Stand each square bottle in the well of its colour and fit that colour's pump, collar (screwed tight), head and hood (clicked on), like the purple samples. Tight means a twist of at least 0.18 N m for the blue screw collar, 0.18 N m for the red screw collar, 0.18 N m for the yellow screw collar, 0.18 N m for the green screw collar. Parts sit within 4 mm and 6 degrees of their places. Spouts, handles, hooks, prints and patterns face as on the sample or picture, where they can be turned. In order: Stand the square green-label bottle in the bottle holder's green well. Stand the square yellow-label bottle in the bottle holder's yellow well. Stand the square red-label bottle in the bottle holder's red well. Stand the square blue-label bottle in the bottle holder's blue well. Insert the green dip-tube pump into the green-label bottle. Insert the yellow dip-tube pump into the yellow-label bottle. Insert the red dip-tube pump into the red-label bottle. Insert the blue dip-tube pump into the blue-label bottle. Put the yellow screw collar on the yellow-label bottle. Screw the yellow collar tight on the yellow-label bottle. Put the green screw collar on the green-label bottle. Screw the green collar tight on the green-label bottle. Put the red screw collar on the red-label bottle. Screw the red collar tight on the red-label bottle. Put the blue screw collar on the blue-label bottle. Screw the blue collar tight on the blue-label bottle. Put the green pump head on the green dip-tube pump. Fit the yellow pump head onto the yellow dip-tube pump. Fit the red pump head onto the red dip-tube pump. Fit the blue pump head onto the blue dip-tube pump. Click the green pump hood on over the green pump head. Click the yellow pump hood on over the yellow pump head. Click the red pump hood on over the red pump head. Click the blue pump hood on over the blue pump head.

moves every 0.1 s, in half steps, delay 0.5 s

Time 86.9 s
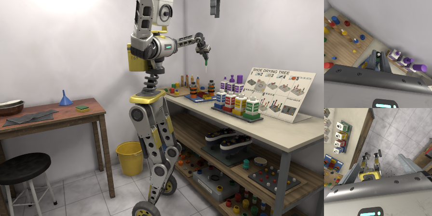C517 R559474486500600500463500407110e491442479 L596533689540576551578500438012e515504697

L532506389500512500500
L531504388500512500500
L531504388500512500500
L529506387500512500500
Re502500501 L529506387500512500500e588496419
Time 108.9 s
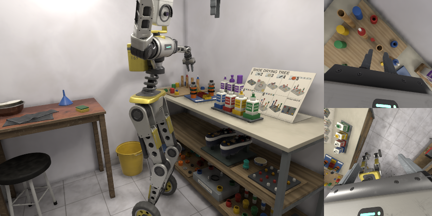C517 R559474486500600500463500407110e490442479 L566565756520593532585500448030e500504695

L500510504
hold
hold
hold
hold
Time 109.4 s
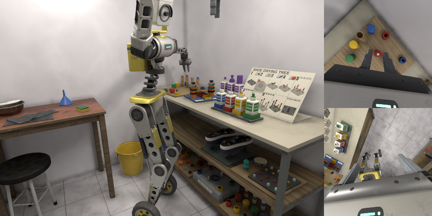C517 R559474486500600500463500407110e490442479 L561568775519592535589500454030e510508696

L504506493
L506514488
L505526489
L502534496e504520500
L500532500e504522497
L500526500
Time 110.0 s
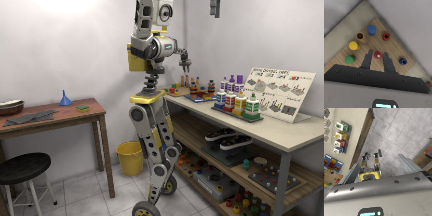C517 R559474486500600500463500407110e490442479 L561569775519591536589500454030e510508696

L500518500
L500512500
hold
hold
L500500500500500500470
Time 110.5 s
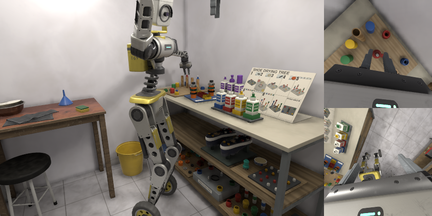C517 R559474486500600500463500407110e490442479 L562576773519591536589500454030e510512696

hold
hold
hold
hold
hold
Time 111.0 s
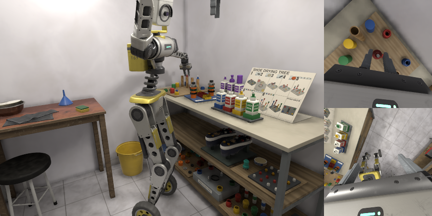C517 R559474486500600500463500407110e490442479 L562578773519591536589500454030e511513696

L500476500
L500450500
L498424499
L498406499
L500398500e490464502
L504402497
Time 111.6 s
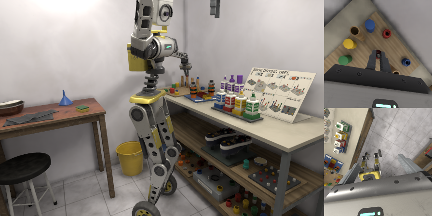C517 R559474486500600500463500407110e490442479 L562577773519591536589500454012e510512696

L506422488500504500500
L510442471500508500500
L519458445500512500500
L528468420500516500500
L534476403500520500500e455488488
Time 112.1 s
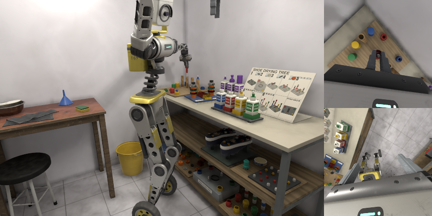C517 R559474485500600500463500407110e491442479 L562553773519591536589500454012e507502696

L536482395500522500500e463492490
L536488390497522501500e471496492
L536490390497522501500e477496493
L536494390498524499500e487496495
L535496388498524499500e488500496
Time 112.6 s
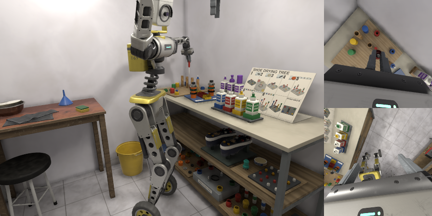C517 R559474485500600500463500407110e491443479 L568541757523591534582500443012e498497694

L535496388498524499500e498498499
L534498389498524499500e506496501
L532500389499524502500e513502505
L532500389499522502500
L532500389498522499500
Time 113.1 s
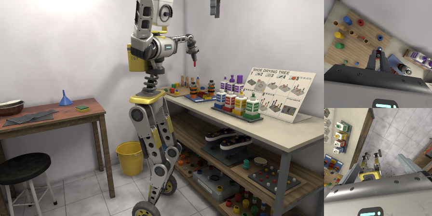C517 R559474486500600500463500407110e491443479 L577539731529591529570501429012e493495692

L531500388498524499500
L528500388500524500500
L528502388500522500500e553504511
L528504388498522499500e560506510
L529502387498524499500e571510510
